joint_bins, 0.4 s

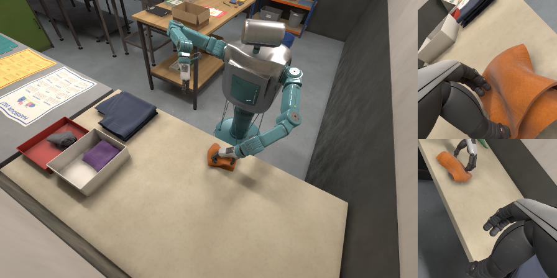R joints 146 70 -111 127 94 -60 26, 489 -230 971, 3 2 -100, 84 54 3, 60, tips 15 9 124, 21 85 125, 4 84 125. L joints 93 24 -64 49 95 -72 -49, 696 162 832, 0 -1 -100, -39 92 -1, 66, tips 15 -6 125, 21 -87 125, 4 -87 125. Torso joints 157. Base. Camera 1210 332 1684, -55 -29 -79, -55 83 7

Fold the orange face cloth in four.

128 128 128 128 128 128 128 160 128 128 128 128 128 128 128 128 128 126 128 128 127 128 129 127 176 127 127 127 128 128 128 128 128 128 128 128 128 128
